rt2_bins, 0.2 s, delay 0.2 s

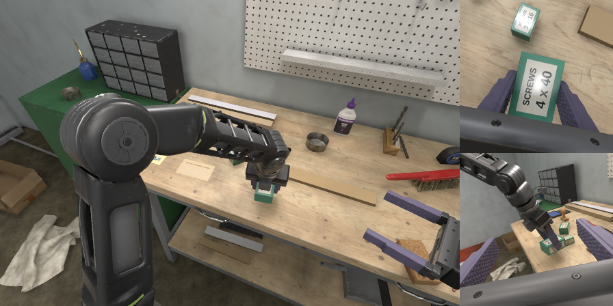R 424 -146 239, 32 95 -7, 95 -32 0, 110. L 541 120 65, 34 5 -94, 16 -99 0, 55. Camera 48 31 684, 66 28 -69, 39 -92 0

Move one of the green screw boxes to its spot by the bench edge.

0 128 128 128 128 128 128 0 120 160 124 128 128 118 141
